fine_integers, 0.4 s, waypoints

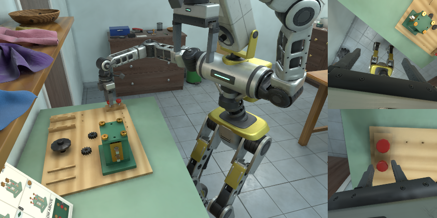R 369 -525 887, 0 0 -100, 9 100 0, 46. L 392 94 1305, 0 0 -100, 0 -100 0, 110. Base. Camera 830 507 1486, -54 -66 -51, -77 64 0
36860,-52501,88738,-1405,-31340,54,4553,39184,9399,130477,31415,1,19,11000,0,0,0

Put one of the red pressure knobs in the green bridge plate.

36857,-52460,88678,-1411,-31416,12,0,39179,9406,130479,31414,1,19,11000,1,2,0
